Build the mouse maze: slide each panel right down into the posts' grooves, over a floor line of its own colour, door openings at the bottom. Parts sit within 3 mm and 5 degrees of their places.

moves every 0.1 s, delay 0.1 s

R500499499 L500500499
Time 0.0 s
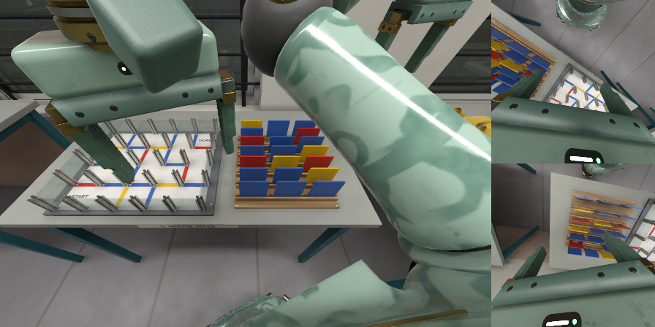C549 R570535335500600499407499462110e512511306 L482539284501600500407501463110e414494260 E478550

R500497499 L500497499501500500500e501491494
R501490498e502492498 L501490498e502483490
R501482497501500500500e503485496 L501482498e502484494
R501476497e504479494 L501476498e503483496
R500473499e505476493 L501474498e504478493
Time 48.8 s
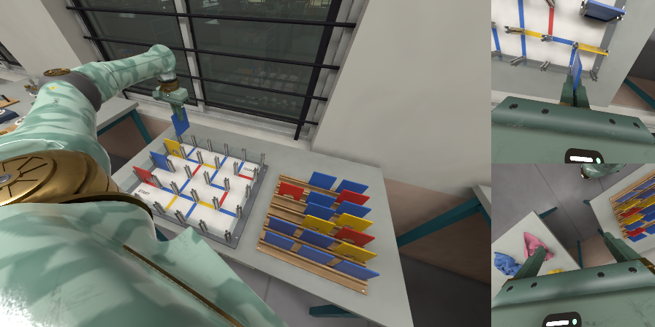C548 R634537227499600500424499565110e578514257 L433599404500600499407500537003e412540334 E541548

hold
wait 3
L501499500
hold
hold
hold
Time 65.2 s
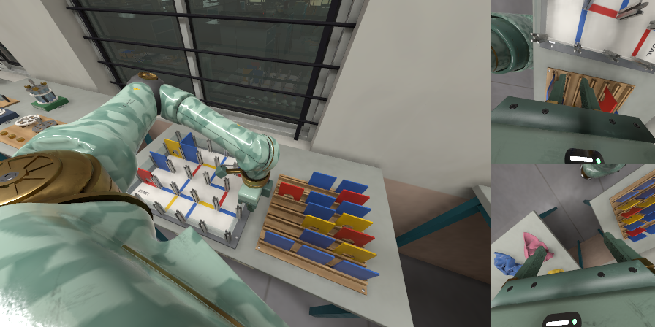C548 R634537227499600500424499565110e578514257 L510615311500600500537500593028e445546346 E541548

L534503462
L530506467499500500500
L522506475
L515504483
L508502491
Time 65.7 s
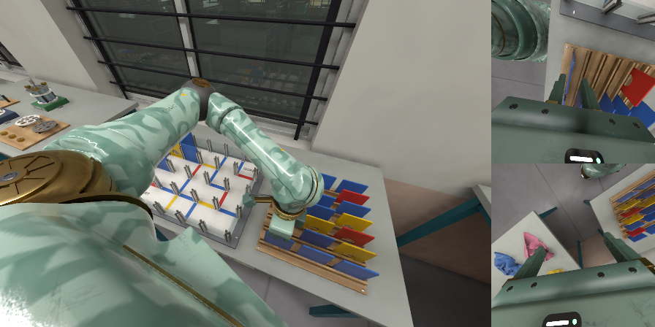C548 R634537227499600500424499565110e577514257 L525617293499600500537500593028e474548344 E541548

L503501497
hold
hold
hold
hold
L499509500
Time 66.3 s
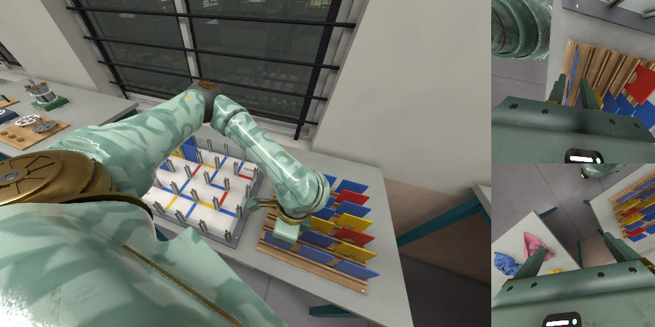C548 R634537227499600500424499565110e577514257 L527618292500600500537500593028e477549343 E541548

L499520499500500500492
L499527499
L500528500500500500494
L500523500
L499515499
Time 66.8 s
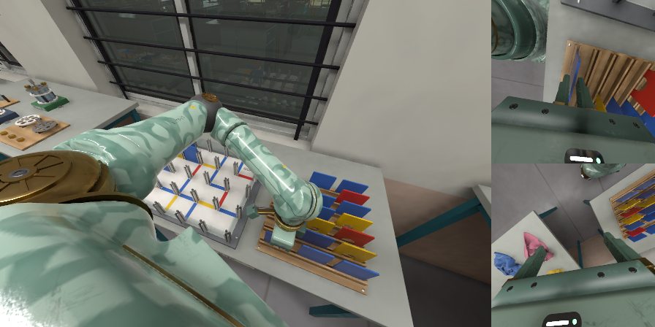C548 R634537227499600500424499565110e577514257 L527628292500600499537501593014e477557342 E541548

L499507499
hold
hold
L500499500500500499486
hold
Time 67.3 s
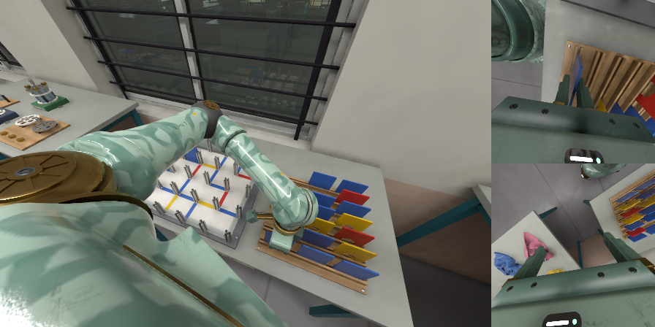C548 R634537227499600500424499565110e578514257 L527632292500600499537501593014e476560341 E541548

hold
L500500500
L500499500
L500494500
L500486500
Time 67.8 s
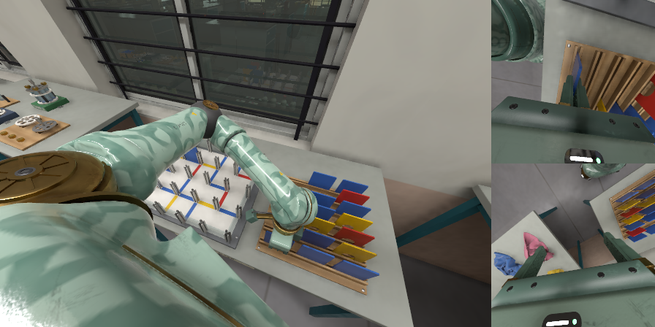C548 R634537227499600500424499565110e577514257 L527632292500600499536500593003e476560341 E541548

L500475500
L500465500
L500458500
L499456500
L496459504500500501500
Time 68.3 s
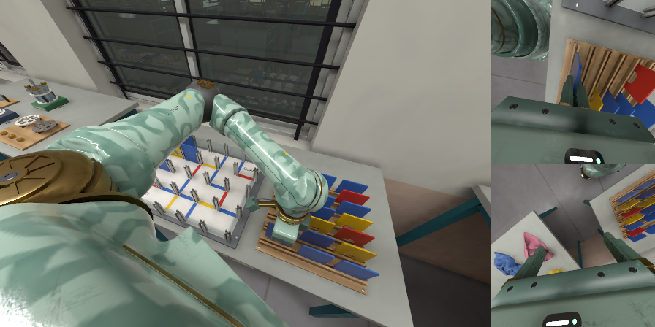C548 R634537227499600500424499565110e577514257 L527615292501600500537500593003e477549343 E541548

L493464509
L486472517
L480479524
L472489531
L467497535
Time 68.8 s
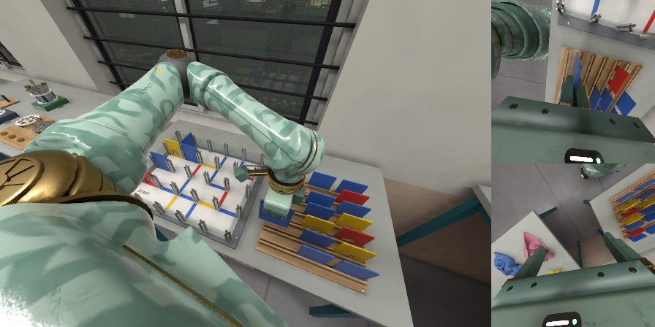C548 R634537227499600500424499565110e577514257 L520599300501600499537500593003e466535346 E541548

L463500536
L462500534
L461500533
L459500532
L457500530
